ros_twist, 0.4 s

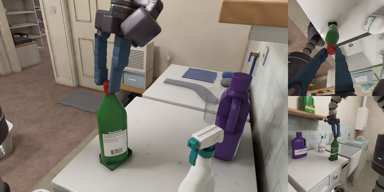R 499 -268 279, -21 -11 -97, 51 -86 -1, 34. Camera 399 -722 500, 34 81 -47, 93 -37 3

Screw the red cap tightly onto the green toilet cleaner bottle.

twist: {linear: {x: -0.012, y: 0.000, z: -0.002}, angular: {x: -0.01, y: 0.02, z: -0.67}}
gripper: {position: 0.000}
